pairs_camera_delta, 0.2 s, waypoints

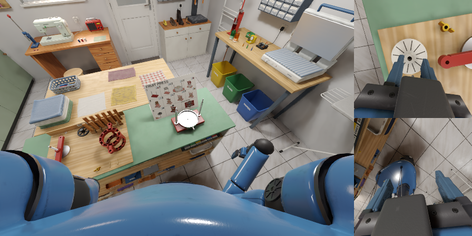R 402 258 735, 0 56 83, 94 29 -19, 94. L -763 361 709, -34 53 78, -3 -83 56, 38. Base. Camera 1704, 0 -56 -83

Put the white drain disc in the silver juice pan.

R: position x=+1 y=-1 z=+0 rotation rx=+0.2 ry=-0.4 rz=-0.4 | L: position x=-7 y=+8 z=-2 rotation rx=-0.1 ry=-0.9 rz=-0.5 | base forward=+0 left=+0 turn_left=-0.1
